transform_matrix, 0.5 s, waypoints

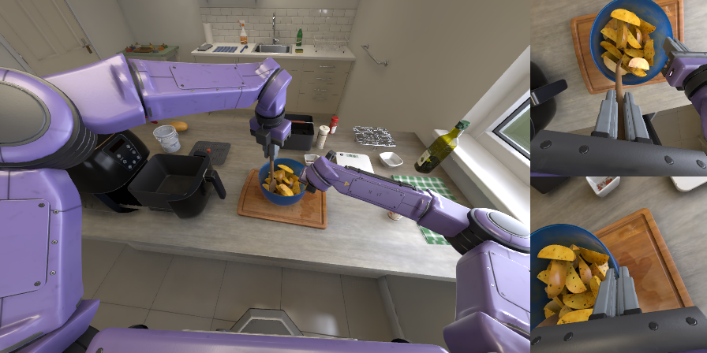R 573 -148 119, 54 -4 -84, -33 -93 -17, 5. L 534 2 293, 13 -4 -99, -48 -87 -3, 11. Base. Head 2 48. Camera 129 3 641, 67 3 -74, 4 -100 0
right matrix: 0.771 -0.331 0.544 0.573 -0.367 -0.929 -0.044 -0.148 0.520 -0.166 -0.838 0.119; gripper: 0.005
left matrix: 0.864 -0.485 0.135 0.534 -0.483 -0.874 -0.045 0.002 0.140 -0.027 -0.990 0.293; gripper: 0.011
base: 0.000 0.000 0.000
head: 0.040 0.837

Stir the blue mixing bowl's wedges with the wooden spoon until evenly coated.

right matrix: 0.767 -0.330 0.550 0.573 -0.372 -0.927 -0.038 -0.148 0.523 -0.176 -0.834 0.119; gripper: 0.003
left matrix: 0.847 -0.503 0.171 0.554 -0.463 -0.857 -0.226 -0.054 0.260 0.112 -0.959 0.275; gripper: 0.000
head: 0.041 0.836
